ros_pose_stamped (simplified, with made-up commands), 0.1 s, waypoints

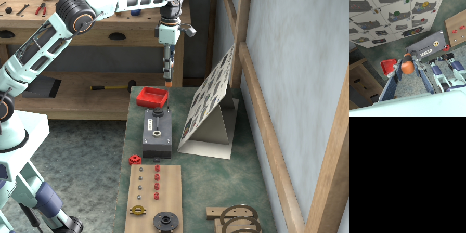R 474 410 246, -1 -1 -100, 3 -100 1, 32. Base. Camera 799 -1054 1051, -16 81 -56, 98 22 3
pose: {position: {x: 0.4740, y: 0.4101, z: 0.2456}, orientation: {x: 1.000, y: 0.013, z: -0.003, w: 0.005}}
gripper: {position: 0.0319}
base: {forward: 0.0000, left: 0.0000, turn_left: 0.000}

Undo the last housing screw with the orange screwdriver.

pose: {position: {x: 0.4752, y: 0.4109, z: 0.2462}, orientation: {x: 0.972, y: -0.234, z: -0.002, w: 0.004}}
gripper: {position: 0.0000}
base: {forward: -0.0002, left: -0.0004, turn_left: 0.000}
